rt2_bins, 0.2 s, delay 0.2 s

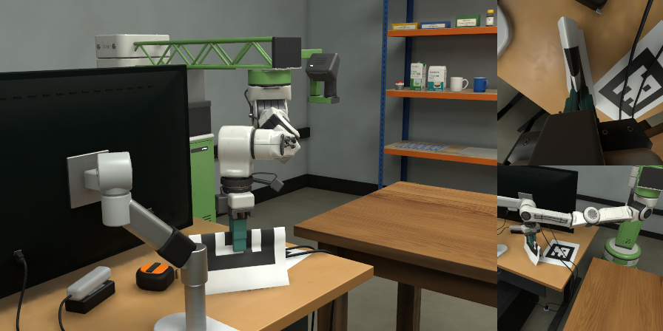R 699 -588 834, 0 0 -100, -84 54 0, 9. Camera 1476 -1463 1250, -63 75 -20, 76 64 -2

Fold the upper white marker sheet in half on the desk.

0 134 128 128 117 110 128 243
